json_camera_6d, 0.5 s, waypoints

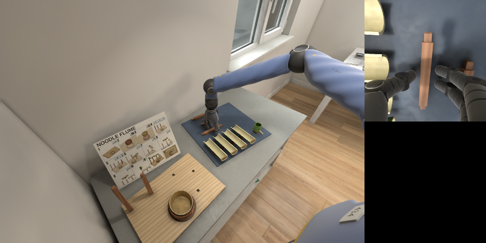R 213 51 1174, 14 68 72, -49 -58 65, 37, tips 0 -30 177, 15 29 178, -15 31 178. Base. Camera 1678, -7 -72 -69
{"arm": {"position": [0.213, 0.051, 1.174], "rotation": [-0.857, 0.447, -0.255, -0.495, -0.580, 0.648], "gripper": 0.037, "thumb": [0.000, -0.030, 0.177], "index": [0.015, 0.029, 0.178], "middle": [-0.015, 0.031, 0.178]}, "base": [0.000, 0.000, 0.000]}

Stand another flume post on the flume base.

{"arm": {"position": [0.213, 0.051, 1.174], "rotation": [-0.857, 0.446, -0.257, -0.496, -0.581, 0.645], "gripper": 0.020, "thumb": [0.000, -0.020, 0.177], "index": [0.015, 0.020, 0.178], "middle": [-0.015, 0.023, 0.178]}, "base": [0.000, 0.000, 0.001]}
